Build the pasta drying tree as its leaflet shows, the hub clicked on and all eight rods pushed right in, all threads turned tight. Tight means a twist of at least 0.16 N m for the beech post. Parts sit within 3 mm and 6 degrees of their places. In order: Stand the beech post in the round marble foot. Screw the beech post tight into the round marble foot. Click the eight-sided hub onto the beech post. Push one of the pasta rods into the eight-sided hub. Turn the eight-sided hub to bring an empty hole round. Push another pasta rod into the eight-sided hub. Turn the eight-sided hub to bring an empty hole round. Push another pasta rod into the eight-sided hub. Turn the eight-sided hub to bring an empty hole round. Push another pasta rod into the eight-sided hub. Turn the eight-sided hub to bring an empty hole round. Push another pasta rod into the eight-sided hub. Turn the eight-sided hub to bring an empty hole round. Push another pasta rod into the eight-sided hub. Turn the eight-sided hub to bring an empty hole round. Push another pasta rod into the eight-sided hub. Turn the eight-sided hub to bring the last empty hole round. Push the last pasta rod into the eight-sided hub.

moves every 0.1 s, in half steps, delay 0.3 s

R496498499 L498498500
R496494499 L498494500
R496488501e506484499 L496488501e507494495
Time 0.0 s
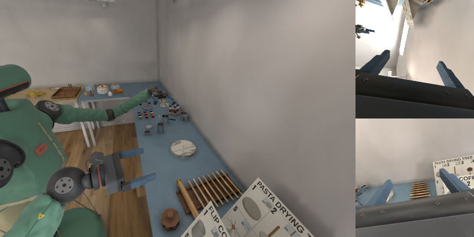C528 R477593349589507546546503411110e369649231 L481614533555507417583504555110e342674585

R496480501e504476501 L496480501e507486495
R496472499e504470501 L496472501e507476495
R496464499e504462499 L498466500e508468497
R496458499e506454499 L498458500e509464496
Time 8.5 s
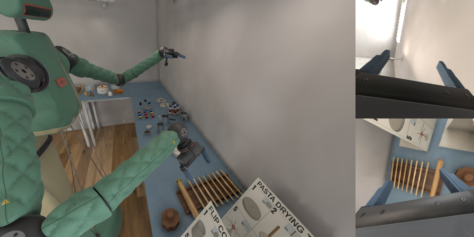C528 R527640380548586483431526433110e416602295 L502541573555507416584504555110e363602626

R477560498483524507500e536514542
R481546495485520505500e533510537
R483536497487516504500e528510534
R489524496490510502500e523508528
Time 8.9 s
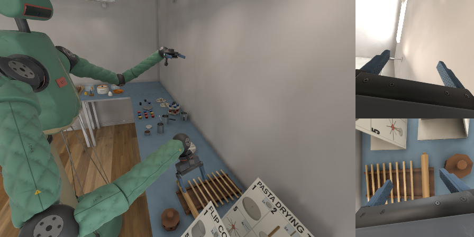C528 R522662381530588462414508450110e424605304 L502541573555507416584504555110e363602626

R491514497492506501500e518506521
R493504497496504501500
hold
hold
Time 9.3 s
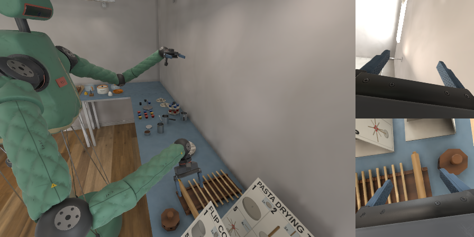C528 R519671380523584450408501460110e428606309 L502541573555507416584504555110e363602626

hold
hold
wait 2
R498496498
hold
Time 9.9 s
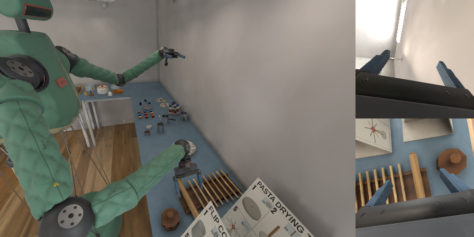C528 R518672380521583448408500462110e429606309 L502541573555507416584504555110e363602626

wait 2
R498510498500500500483
R498524498500500500465
R498530498
R500530498500500500473
R500530498
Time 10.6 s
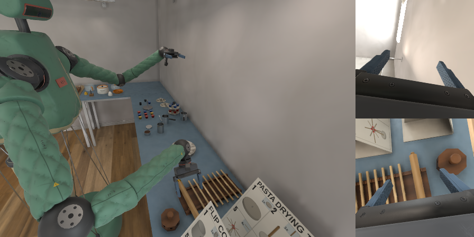C528 R518672380521583448408500462107e429607309 L502541573555507416584504555110e363602626

R498530498500500500491
R498530498
R498532498502500500497
R498534498
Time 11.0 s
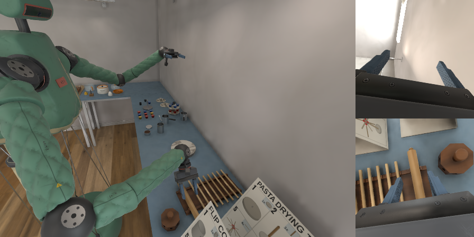C528 R518680380521583448408500462058e428609311 L502541573555507416584504555110e363602626

R498536498
R500534500
R498528500
R498516498
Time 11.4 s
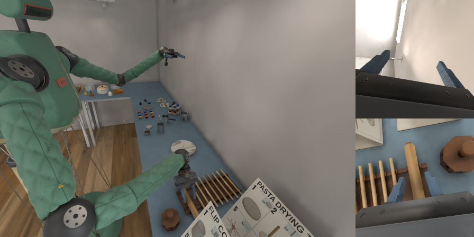C528 R518687379521583449408500462045e427612312 L502541573555507416584504555110e363602626

hold
hold
R498498498500500500460
R498498498500500500460
